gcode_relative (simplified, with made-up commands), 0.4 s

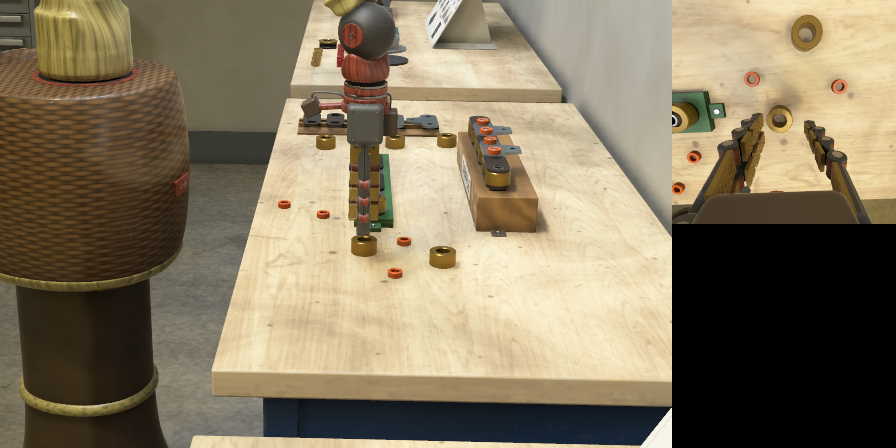R 564 -183 64, 0 1 -100, 21 -98 -1, 54. Base. Camera 891 -1743 623, -22 92 -34, 97 23 1

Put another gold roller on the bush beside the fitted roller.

G91 G1 X-0.2 Y-0.7 Z-4.2
